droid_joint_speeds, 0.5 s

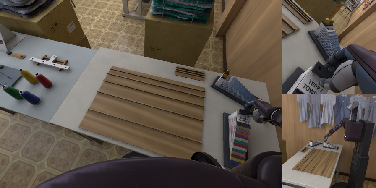R joints 75 106 -119 108 27 -19 70, 304 -496 885, 4 0 -100, 95 -32 3, 17, tips 12 25 104, 19 55 105, 5 55 105, -9 36 47, -18 35 43. Torso joints 726. Base. Head -3 60. Camera 116 -7 1430, 50 -2 -87, -5 -100 0

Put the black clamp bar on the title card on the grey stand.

[0.08, -0.02, -0.11, -0.03, -0.09, 0.01, 0.08, 0.97, 0.000, 0.000, 0.000, 0.000, 0.000, 0.000, 0.000, 0.000, 0.000, 0.000, 0.000, 0.000, 0.000, 0.000, 0.000, 0.000, 0.000, 0.000, 0.000, 0.00, 0.00]
